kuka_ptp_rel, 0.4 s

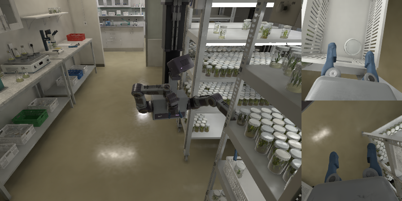R joints 151 16 77 98 60 -66 31, 271 -10 268, -12 24 -96, 34 92 19, 72. L joints 131 12 -21 66 -29 -27 -7, 594 347 138, 60 -9 -80, -16 -99 0, 72. Torso joints 301. Base. Camera 1268 -315 1006, -86 11 -51, 13 99 0

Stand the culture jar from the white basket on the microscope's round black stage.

L: PTP_REL {A1 -8.72, A2 2.23, A3 3.94, A4 -12.33, A5 -0.85, A6 -7.48, A7 -0.44}
